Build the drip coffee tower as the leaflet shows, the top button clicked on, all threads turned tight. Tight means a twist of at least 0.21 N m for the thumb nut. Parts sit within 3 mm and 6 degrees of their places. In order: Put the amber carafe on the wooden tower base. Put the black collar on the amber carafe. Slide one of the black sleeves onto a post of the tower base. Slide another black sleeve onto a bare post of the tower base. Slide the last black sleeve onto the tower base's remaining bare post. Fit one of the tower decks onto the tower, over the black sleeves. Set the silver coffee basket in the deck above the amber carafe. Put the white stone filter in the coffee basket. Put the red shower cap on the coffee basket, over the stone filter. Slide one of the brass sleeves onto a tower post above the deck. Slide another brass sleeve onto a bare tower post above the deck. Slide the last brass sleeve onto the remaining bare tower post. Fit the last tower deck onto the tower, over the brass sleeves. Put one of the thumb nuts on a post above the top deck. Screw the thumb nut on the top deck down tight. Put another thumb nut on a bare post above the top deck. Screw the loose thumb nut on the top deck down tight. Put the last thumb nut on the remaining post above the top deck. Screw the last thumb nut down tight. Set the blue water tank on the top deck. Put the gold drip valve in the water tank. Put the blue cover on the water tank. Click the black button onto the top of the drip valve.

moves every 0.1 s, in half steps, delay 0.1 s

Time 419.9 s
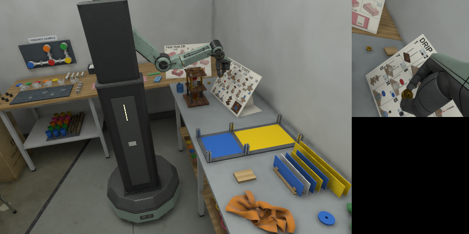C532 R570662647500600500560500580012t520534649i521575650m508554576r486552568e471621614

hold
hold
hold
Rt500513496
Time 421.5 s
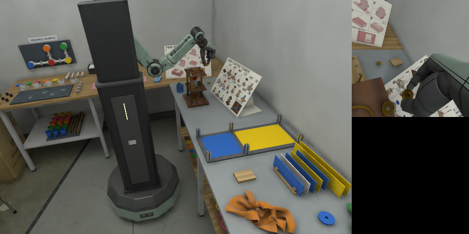C532 R540639656501600500568499573011t520535648i521576650m508554576r486552568e452634619

R400478524500510503500
R402488524500510503500
R414498521499508501500
R428506518499506501500
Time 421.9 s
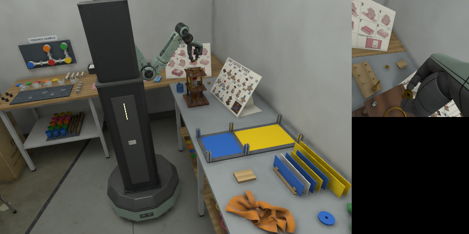C532 R519635661501600500574499567011t520535648i521576650m508554576r486552568e439639620

R452512511500504503500
R475516506
R492518503
R499518501
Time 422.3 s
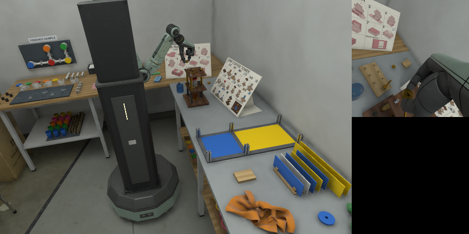C532 R510638663500600500576500566011t520535648i521576650m508554576r486552568e432642620

R500510500
hold
R500500500
hold
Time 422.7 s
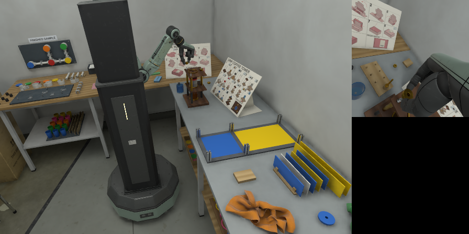C532 R510640663500600500575500566011t520535648i521576650m508554576r486552568e431642619

R500502500
R500510500500502500500
R499520499
R499520499
R499516499
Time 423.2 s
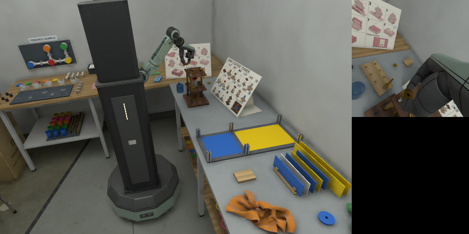C532 R509643663500600500576500565011t520535648i521576650m508554576r486552568e429643619

R500512500
R500510500
R499510501
R499508501
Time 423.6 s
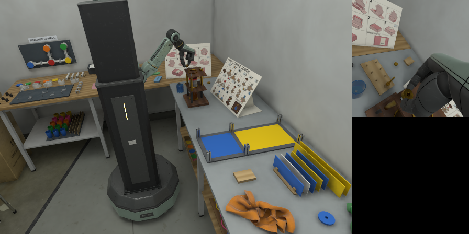C532 R510646663500600500576500565011t520535648i521576650m508554576r486552568e427643618

R500504500
hold
hold
R500508500
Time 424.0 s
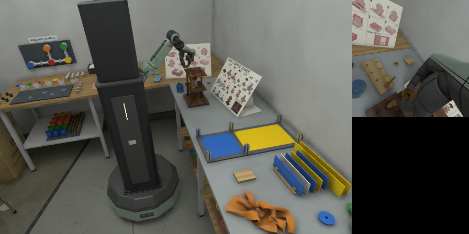C532 R510647663500600500576500565011t520535648i521576650m508554576r486552568e427643618

R499514499
R499510499
hold
hold
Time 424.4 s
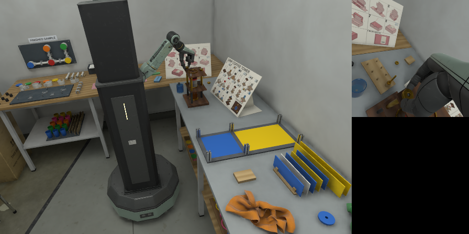C532 R509649663500600500576500565011t520535648i521576650m508554576r486552568e426644617

Rt501503499i501497499m500500501r500500501
Rt500496500i500504500m500500503r500499502
Rt498496500i502504500r500499503
Rt492498500i508502500m500500503r500499503
Rt485503500i513497500m500500503r500500503
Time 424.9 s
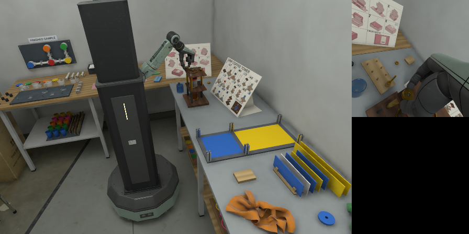C532 R509649663500600500576500565017t517531648i524579650m508554579r486551571e425644617

Rt484508500i515493500
Rt489509500i510491500m500500502r500500502
Rt498509500i503491499
Rt504510499i496491498m500500502
